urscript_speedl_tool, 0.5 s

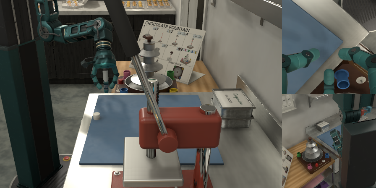R -145 530 1188, 0 100 0, -15 0 99, 36, tips 0 -26 153, 23 13 153, -23 13 153. Base. Camera 1458, 0 43 90, 100 0 0

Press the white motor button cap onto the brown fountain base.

speedl(in_tool([0.052, -0.219, -0.032, -0.01, -0.01, 0.04]), a=5)
rq_move(193)
set_thumb([0.000, 0.000, 0.000])
set_index([0.000, 0.000, 0.000])
set_middle([0.000, 0.000, 0.000])
set_base([0.000, 0.000, 0.000])
